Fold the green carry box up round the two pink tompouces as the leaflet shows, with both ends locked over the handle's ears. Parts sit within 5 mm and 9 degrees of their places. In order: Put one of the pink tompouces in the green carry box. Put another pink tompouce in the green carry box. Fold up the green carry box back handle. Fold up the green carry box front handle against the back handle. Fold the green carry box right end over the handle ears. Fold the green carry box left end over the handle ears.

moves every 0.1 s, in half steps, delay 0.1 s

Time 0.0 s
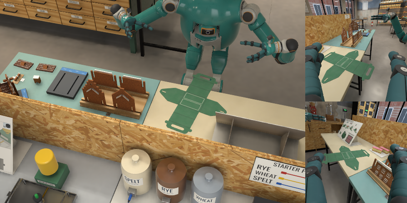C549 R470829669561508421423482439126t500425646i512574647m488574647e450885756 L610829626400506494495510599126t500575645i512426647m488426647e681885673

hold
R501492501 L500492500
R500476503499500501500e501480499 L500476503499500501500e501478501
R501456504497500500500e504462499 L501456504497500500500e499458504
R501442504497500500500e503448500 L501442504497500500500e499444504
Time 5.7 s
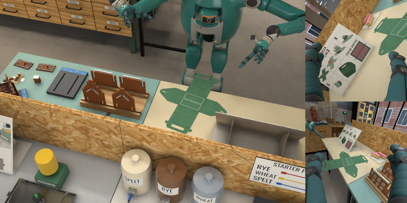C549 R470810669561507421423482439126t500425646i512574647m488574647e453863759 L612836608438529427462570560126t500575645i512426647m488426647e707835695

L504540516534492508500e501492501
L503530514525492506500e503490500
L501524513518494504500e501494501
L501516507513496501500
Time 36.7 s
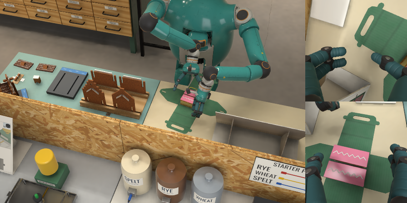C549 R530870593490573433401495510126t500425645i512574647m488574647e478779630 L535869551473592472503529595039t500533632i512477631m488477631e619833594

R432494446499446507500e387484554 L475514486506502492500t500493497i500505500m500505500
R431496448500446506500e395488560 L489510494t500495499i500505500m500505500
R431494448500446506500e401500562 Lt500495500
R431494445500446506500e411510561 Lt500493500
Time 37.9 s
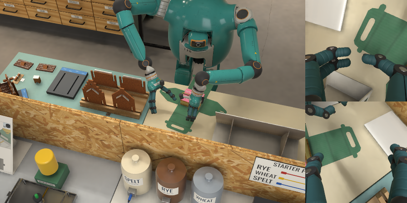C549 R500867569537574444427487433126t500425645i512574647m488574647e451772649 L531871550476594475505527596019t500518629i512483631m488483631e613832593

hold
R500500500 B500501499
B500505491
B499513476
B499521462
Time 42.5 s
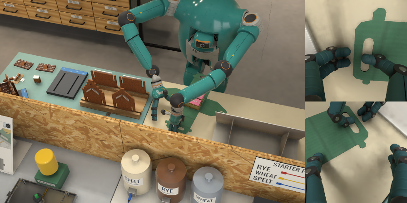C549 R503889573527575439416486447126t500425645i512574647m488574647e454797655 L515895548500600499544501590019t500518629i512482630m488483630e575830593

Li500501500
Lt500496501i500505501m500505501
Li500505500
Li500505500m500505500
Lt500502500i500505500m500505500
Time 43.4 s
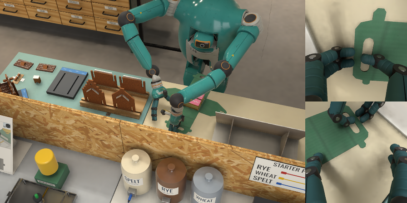C549 R503889572527575439416487447126t500425645i512574647m488574647e454797655 L515895548499600499545501590009t500517629i512491630m488491630e575830593

Lt500496499i500501499m500501499
Lt500494498i500502498m500502498
R500502503499504499500 L500500500497500500500
R496502507499510496500 L501494501492500503500t500494498i500504498m500504498
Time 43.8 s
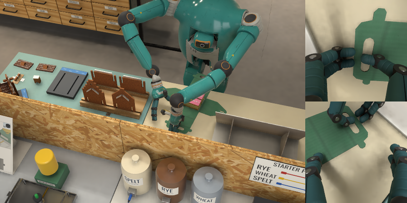C549 R503889572526574439416486447126t500425645i512574647m488574647e454797656 L515895548500600499545501590009t500516629i512491630m488490630e576830593

R494504511499518493500e476532521 L501486501483500509500i500505498
R494506514496522493500e472542528 L503476503475500514500m500505498
R494506517494524492500e472548528 L503470506469500517500
R492506517496526490500 L506468508466500517500e575506470
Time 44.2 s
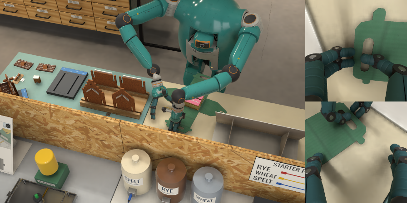C549 R501890575521572434409490460126t500425645i512574647m488574647e448805661 L516891548492598484544518588009t500516629i512490631m488490631e591834586

R494508514496524490500 L506470511465500518500
R497504511496518493500 L506466514463500520500
R499506510497512497500 L507470518462500521500
R499504504t500502501 L507472521460500520500
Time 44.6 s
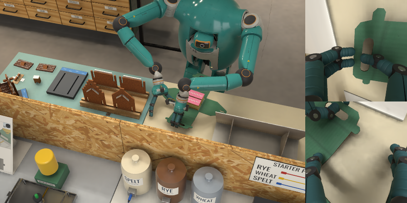C549 R500890578515569429403495474126t500424645i512574647m488574647e445812665 L517884550479588458539547579009t500516629i512490631m488490631e605835582

R500502500500502500500 L509474523462500518500
L510474524462500518500
L513474524462500518500
L513476527462500518500e525516503
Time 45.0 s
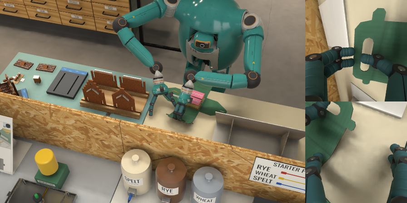C549 R500891578515569429403496476126t500424645i512574647m488574647e445812665 L518877554468568434530573561009t500516629i512490631m488490631e612839582

Rt500502501 L514478528463500520500e520518506
L514482528463500520500e516522507
L513486527467500516500
R500502500 L509490520477500511500
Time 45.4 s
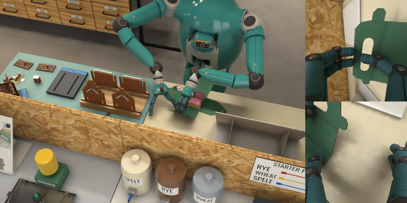C549 R500891578515569429403495476126t500425646i512574647m488574647e445812665 L521872559460543419519590538009t500516630i512490631m488490631e616843583

L504494510489500506500
L499502499500500500500
L493508487513500493500
L489512477525500486500
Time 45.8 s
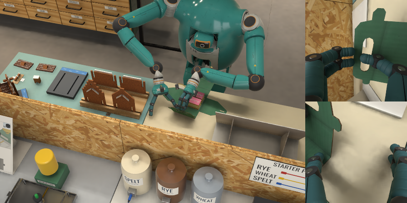C549 R500891578515569429403495476126t500426646i512574647m488574647e445813665 L522871560458537417516593533009t500516630i512490631m488490631e616844583

L487516473534500483500
Rt500500499 L487518473535500482500
L487518476534500483500
L491514483524500487500e483478494
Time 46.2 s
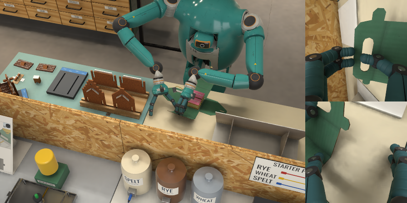C549 R500891578515568429403496476126t500426646i512574647m488574647e445813665 L519876555465561429527580554009t500516629i512490631m488490631e613839582

L494508489514500494500
L497504494506500497500
Rt500499501 L500500497
hold
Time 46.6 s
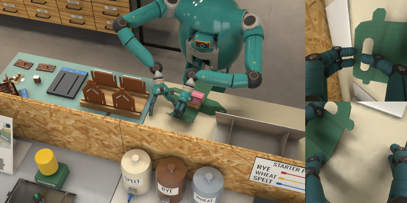C549 R500891578514568429403496476126t500426645i512574647m488574647e445813665 L518878554468569435531573561009t500516629i512490631m488490631e611837581

hold
Rt500507500i500494500m500494500 L499502499503500500500t500497499i500503498m500503498
Rt500512500i500488500m500488500 Lt500499500i500501500m500501500
L499504496504500499500t500501500i500499500m500499500
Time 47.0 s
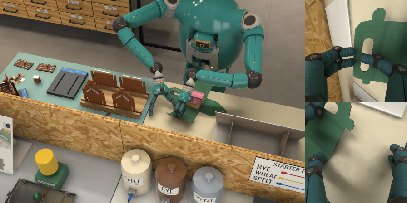C549 R500891578515569429403496476126t500427646i512570648m488570647e445813665 L518878553468570436531572562009t500516630i512490631m488490631e611837581

Rt500510499i500491499m500490499 L499504496507500496500t500503500i500497500m500497500
Rt500508499i500490499m500489499 L497504497507498496500t500504500i500495500m500495500
Rt500507500i500490500m500488500 L500500500506500497500t500509500i500488500m500488500
Rt500506500i500489500m500487500 L506492508t500513500i500483499m500484499
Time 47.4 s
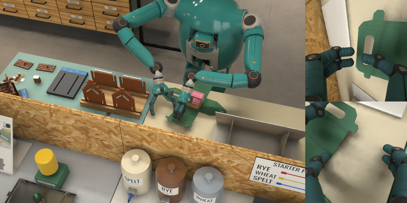C549 R500891578514569429403495476100t500440645i512556647m488558646e445812665 L518879553470573439532568565015t500519630i512487631m488487631e610837581

R500500500t500507500i500488500m500486501 L514480517501502501500t500509500i500486499
R499494501t500507500m500493501 L527472527504508504500
R496486504t500508500i500496500m500494501 L540466531511514503500t500501501i500497500
R487470504500500497500t500508500i500498500m500496500 L551466531524522501500
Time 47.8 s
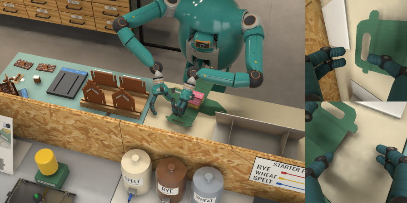C549 R500890578514569429403495476081t500447645i512544647m488547647e445811666 L522874557466574442534567566040t500529630i512472631m488473630e618834580

R479454504501502493500t500499500m500499500 L561468530537530500500t500500499
R470444504507504484500t500503500i500493499m500494499 L565472531544534501500t500500499
R466440500511506477500t500501500i500499500m500498500 L567478535541536504500
R472448492514508469500t500505500e509420511 L568486542535538510500e600482518
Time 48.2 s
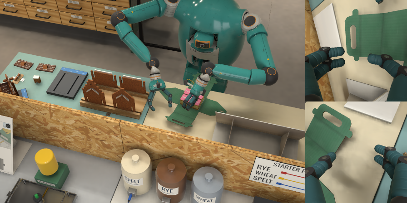C549 R495880579518570431403503478073t500451646i512541646m488543646e443800671 L534868565456585472549549572040t500529629i512472631m488472630e637829580

R484462487517508463500t500507500i500498500m500496500 L568492548528538514500
R497476483514506466500t500502500i500501500m500501500 L555498544518530516500
R507490482511506472500t500501500i500501500m500501500 L540502537510522516500
R508498483511506477500 L531504531507518513500
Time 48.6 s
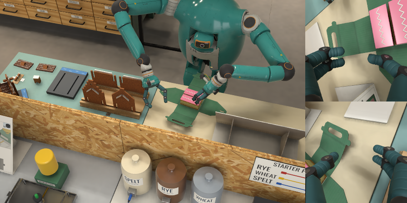C549 R492873577532571437406529485067t500456646i512541647m488541647e451783665 L547866575444583498561543566040t500529629i512472631m488472630e655828586

R501492482508508480500e582434443 L531504528507516513500
R501492482510508479500e548474466 L538506535507518516500
R508498477517508466500e528504469 L552510552510528521500
R517496472521510456500e521520467 L565508565511536528500
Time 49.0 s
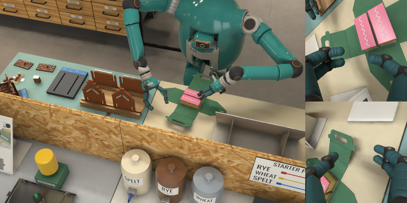C549 R494872572540569440411545492069t500456646i512542647m488543647e464775655 L554867583435576510565547560040t500529629i512472631m488472630e667829594

R518504470523512455500e514532469 L572510569511538531500
R518508470520512458500e504544473 L569510569510536533500
R514522475518510462500e493558476 L565518571513528535500
R511528477514508469500e486562483 L558520569511518540500
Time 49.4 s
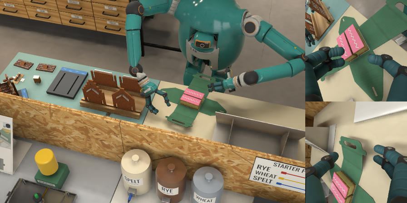C549 R498872566557562446430571508069t500456646i512542647m488543647e466784649 L569869598426558534567558547040t500529629i512472631m488472630e683831609

R510532484510506476500e486558489 L548526568510504541500
R508528489506506483500e487550493 L541530564511494542500e548556602
R507524493504504487500e490540496 L533540558513486541500e537572613
R504518496503502492500e493530499 L527546549510482538500
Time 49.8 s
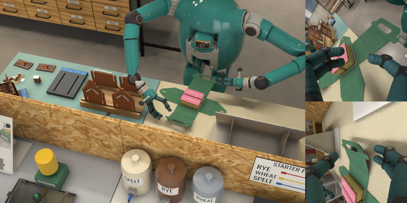C549 R500879563564556447443581516069t500456646i512542647m488543647e463794647 L579874612412530538547572551040t500529629i512472631m488472630e694842630

R501508496e494514500 L520544537507484527500
L513538524506490517500
L506530511503496508500
L500518503
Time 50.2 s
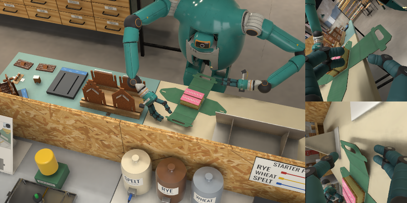C549 R501881563566554448446582517069t500456646i512542647m488543647e463796647 L582882619405511530527576559040t500529629i512472631m488472630e694854646

L500512500
hold
hold
hold
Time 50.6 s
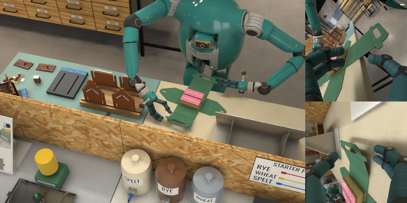C549 R501880562566554448446582517069t500456646i512542647m488543647e463796647 L582884619405511530527576559040t500529629i512472631m488472630e694855646

Lt500501502i500498502m500498502
Lt500509510i500489510m500488510
Lt500524516i500472516m500472516
Lt500538514i500465514m500465514
Lt500536507i500469507m500470507
Lm500483502
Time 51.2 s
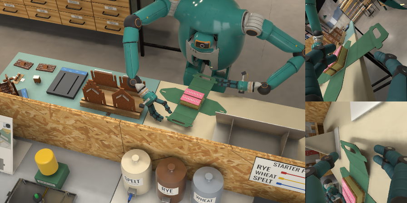C549 R501880562566554448446582517069t500456646i512542647m488543647e463796647 L582884619405511530527576559100t500558646i512441647m488441647e694855646

Lt500511499i500489499m500490500
Lm500494499
hold
R503502497 L500502503497500503500
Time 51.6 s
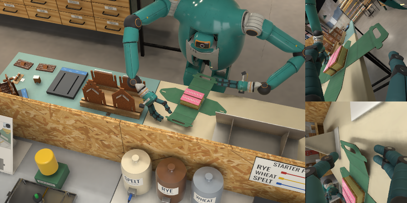C549 R501880562566554448446582517069t500456646i512542647m488543647e463796647 L582884619405511530527576559126t500575646i512426647m488427647e694855646

R511506494 L500506508490500507500
R518510490e501516496 L497514517479498513500
R525510486e503518494 L496522527468496521500
R530508484500502500500e510514490 L494526534459496527500
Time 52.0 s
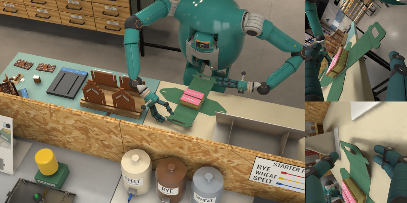C549 R504882560566554448446582517069t500456646i512542647m488543647e463799646 L582887623404506527518586547126t500576646i512426646m488426646e692860654

R533504484e514506489 L496528535456496530500
R530500484e516504487 L493528535456496530500
R528502486e516504487 L492530537456498527500
R523498486e513502490 L487524533462498524500
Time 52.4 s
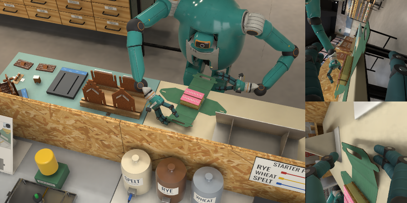C549 R511883557565554447446582518069t500456646i512542647m488543647e467800643 L580892631403493525497599517126t500576646i512426646m488426646e684871668

R516500490e510502493 L480518528473498518500
R507500496e506502497 L477510523484498510500
Re503500500 L480504514
L487500507
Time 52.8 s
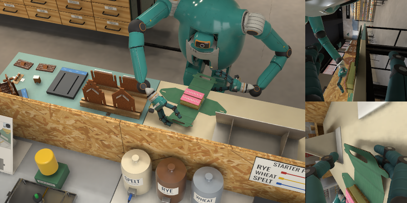C549 R513882556565554447446582518069t500456646i512542647m488543647e468800643 L576895635404488525488599503126t500576646i512426646m488426646e679876673

R501504501 L494500503
hold
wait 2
Lt500504497i500503500m500505501
Lt500497500i500515504m500518505
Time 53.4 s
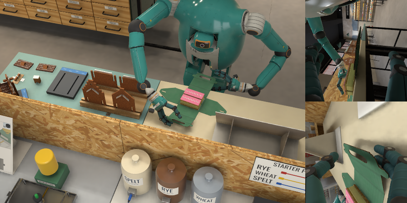C549 R513883556565554447446582518069t500456646i512542647m488543647e468801642 L575895636404488525488599503126t500576646i512426646m488426646e679876673

Lt500476508i500519505m500519505
Lt500476508i500519504m500519504
Lt500476507i500519503m500519503
Lt500475504i500519502m500519502
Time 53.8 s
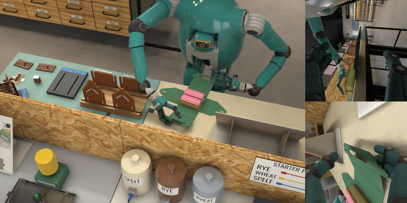C549 R513883556565554447446582518069t500456646i512542647m488543647e468801642 L575895636404488525488599503095t500557652i512445651m488446651e679876673

Lt500475502i500519501m500519501
Lt500475500i500519499m500519499
Lt500479498i500519498m500519498
Lt500483496i500519497m500519497
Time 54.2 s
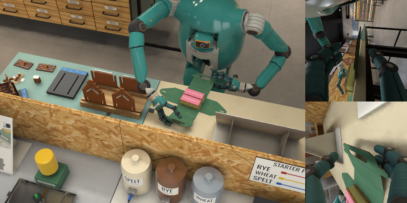C549 R513883556565554447446582518069t500456646i512542647m488543647e468801642 L575895636404488525488599503044t500529654i512467652m488468652e679876673

Lt500486495i500518496m500518496
Lt500488495i500518495m500518495
R500498500499500501500t500504500i500496500m500496500 Lt500489495i500512497
R500494503494496506500t500505500i500495500m500495500 Lt500492496i500509498m500509498
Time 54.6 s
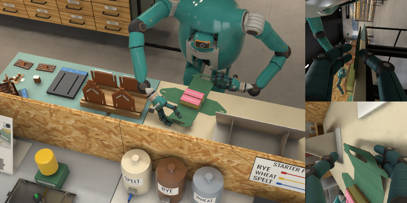C549 R513883556565554447446582518069t500456646i512542647m488543647e468800643 L575895636404488525488599503006t500512649i512488647m488490648e679876673

R500488508487492510500 Li500506499
R501482518477486514500t500505500i500495500m500495500 Lt500486494i500506497m500507497
R501474524469482517500t500505500i500495500m500495500 Lt500477488i500512494m500514493
R501470527465480521500t500505500i500495500m500495500 Lt500470482i500518490m500520489
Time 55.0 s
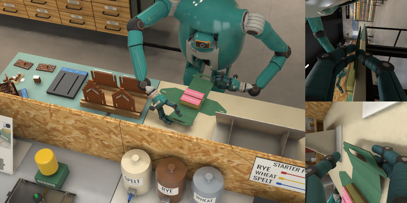C549 R514880558565553445438578503058t500462646i512537647m488538647e463799647 L575895636404488525488599503000t500507647i512493647m488493647e679876673

R503470528463480523500t500505500i500495500m500495500 Lt500472483
R507470530463478523500t500505500i500495500m500495500 Lt500473484i500519490m500521489
R507472533465478524500t500505500i500495500m500495500 L500498500t500474484
R506474531465480521500t500505500i500495500m500495500 L499490499508500497500
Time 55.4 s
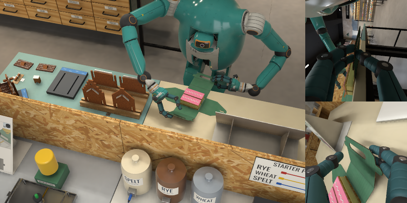C549 R515873565565549442428564473047t500467646i512532647m488533647e454798655 L575895636404488525488599503000t500505646i512492646m488493647e679876673

R506476531465480521500t500505500i500495500m500501500 L497478497521500490500
R506480534463478523500t500505500i500495500 L497462494535502482500e537468474
R506480534463478523500t500505500i500495500e473508535 L497448492547500476500e547454459
R507484535465478521500t500505500i500499500e477506531 L493442487554500474500e548448446
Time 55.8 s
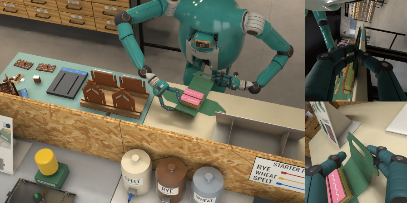C549 R516868572567544440425541447039t500473646i512527647m488532647e447801664 L575889635403493524498598522000t500506646i512492646m488493647e686869668

R509482534465478521500t500505500e479508533 L490442484555500473500e544444433
R509488534463480523500t500505500i500501500e479512533 L489444480557500472500e537440418
R509488534463480523500t500505500e482512530 L486446475558500473500e528436407
R507492533466480523500t500505500 L484450467557500474500e517434398
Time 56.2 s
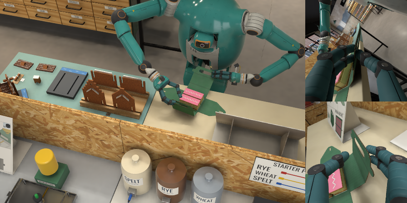C549 R518865579569539439431512429033t500479646i512527647m488533647e443803670 L573877631403504523517579559000t500506646i512493646m488493647e694856650

R504492530468480521500t500505500 L483452463555498473500e505434401
R506494525472482517500t500505500e492504517 L480456460557498472500e494444409
R504496518476484516500t500505500 L476462456558498473500t500475485m500522488e486458418
R503496511483490511500t500505500 L476466451557498474500e477466424
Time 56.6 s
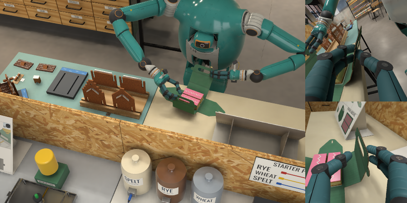C549 R519863585572535440441485420028t500485646i512527647m488533647e440805674 L569867623405514526530544585000t500506646i512493646m488493647e693843630

R500500508489494506500t500505500 L474474446555498473500e472474429
R500498506494496503500t500505500e501494501 L470478442555496473500e466474429
R503500506500498500500t500505500 L467484439555496473500e460474429
R511500517511500494500t500501499i500498499m500499499 L469492435548496474500
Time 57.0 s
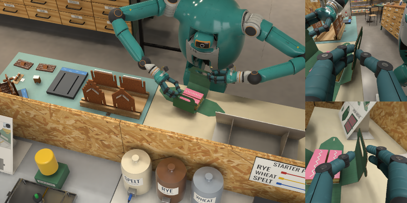C549 R519862587573534441446477419022t500491646i512527647m488533647e440804675 L563862612408521532533500594000t500506646i512493646m488493647e686838614

R517498531523500489500t500506497i500493498m500494499 L467498434535494482500
R520500540535500482500t500513492i500486496m500487497 L470506442511494494500
R521504538547500476500t500520488i500480494m500481496 L479510453484494507500
R517508528554498472500t500517489i500483494m500483495 L487512467462496518500i500521488
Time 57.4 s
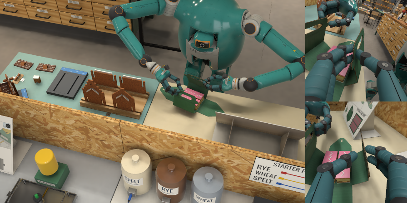C549 R523862593577537448444499417005t500500641i512519645m488526645e442797674 L556861599409524534529480594000t500506646i512491647m488494646e678840606

R510512516555498473500t500513493i500488496m500484496 L491514480449496526500
R507512510548498477500i500490497m500483495 L497514492443498528500t500476486i500524487m500520489
R503508506534500483500t500513493 L501512499443498528500e504556541
R501500501507500496500t500514492i500489497 L504510501449498526500e503552540
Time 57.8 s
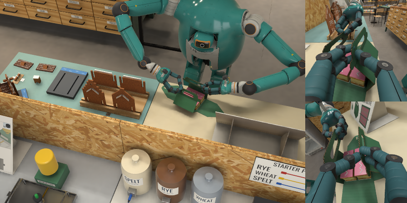C549 R525865597584539462448538423000t500503640i512514644m488525645e448790666 L554864595405517525528519594000t500505646i512490647m488494646e678851613

R499492496482500510500m500482495 L503508503460498520500e501544535
R494488489465500518500i500488496 L504500507484498507500
R491482483458500523500 L507492513508500494500
R491488483468500518500t500515491i500486495 L511486523527502484500
